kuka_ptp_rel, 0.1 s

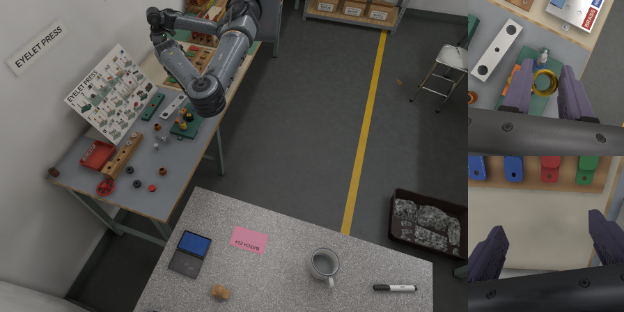R joints 18 -7 -7 92 -13 -111 21, 516 -138 935, 0 0 -100, 0 100 0, 94. L joints 62 83 -73 142 -58 8 -121, 294 202 1066, 1 -55 -83, -100 -3 0, 31. Torso joints 513. Base. Camera -63 1172 1919, 9 -55 -83, -99 -12 -4

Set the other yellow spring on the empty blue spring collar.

R: PTP_REL {A1 -0.02, A2 -0.02, A3 -0.02, A4 0.06, A5 0.01, A6 -0.05, A7 0.01}
L: PTP_REL {A1 2.48, A2 -2.29, A3 -4.77, A4 -0.40, A5 1.36, A6 -2.66, A7 0.61}
L: GRIP(22.5)
